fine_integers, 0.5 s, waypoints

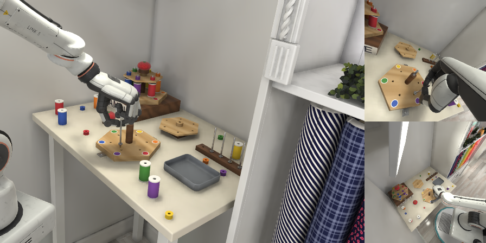R 469 -123 98, 6 -9 -99, 58 -81 11, 0, tips 24 54 155, 27 75 157, 9 63 92, -14 60 83, -31 58 75. Camera -412 -619 587, 86 30 -41, 37 -92 12
46856,-12299,9828,28925,9274,462,0,2447,5385,15460,2675,7477,15687,936,6274,9241,-1430,5979,8285,-3093,5802,7519

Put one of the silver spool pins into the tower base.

47130,-12817,9342,29061,9386,-720,48,2541,5691,15334,2743,7080,15470,934,6279,9263,-1445,5982,8205,-3045,5819,7480
